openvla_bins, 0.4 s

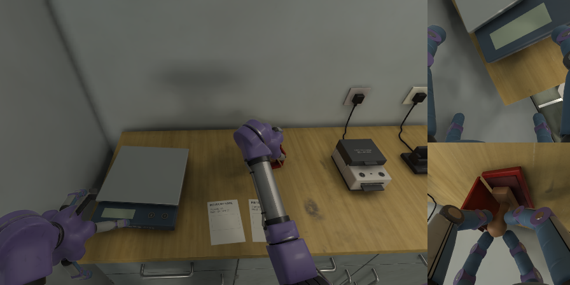R 213 15 895, 40 10 91, -68 -63 38, 31, tips 0 -27 179, 25 0 179, 0 23 178, -27 1 179. L -362 251 660, -12 31 94, 97 -17 17, 195, tips 0 110 179, 110 0 179, 0 -110 179, -110 0 179. Camera 713, 0 -72 -70

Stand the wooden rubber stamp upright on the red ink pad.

128 128 127 128 128 128 52 128 127 127 130 128 128 128 130 128 127 127 128 128 128 128 128 128 128 255 128 128 128 128 128 128 128 128 128 128 128 128
